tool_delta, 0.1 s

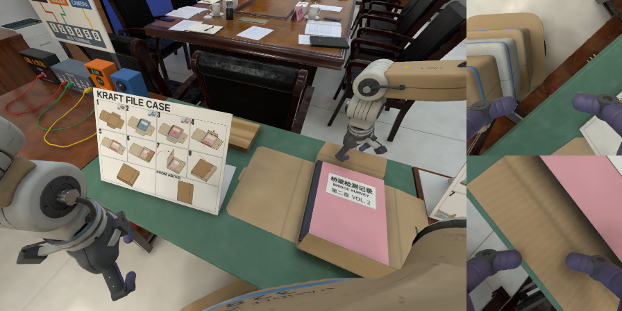R 416 510 449, 35 92 14, -86 38 -34, 40, tips 0 -29 130, 0 27 131. L -191 402 98, 2 100 0, -38 1 92, 52, tips 0 34 133, 0 -34 133. Base. Head -23 49. Camera 561, 0 75 66, 100 0 0

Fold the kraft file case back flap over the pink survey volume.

R507504492511501500497t500503499i500500500 L500500500500500500501t500500500i500500500 B500500500
